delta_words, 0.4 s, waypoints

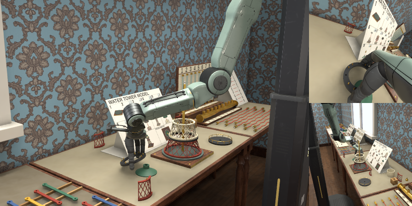R -85 541 1302, 2 100 0, 2 0 100, 109, tips 20 -10 148, 28 121 150, 5 116 150, -16 114 145. Base. Camera 1348, 0 22 98, 100 -1 0

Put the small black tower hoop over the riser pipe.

R up 13 close 15t500515503i499487502m501495500r500500500 B500500500
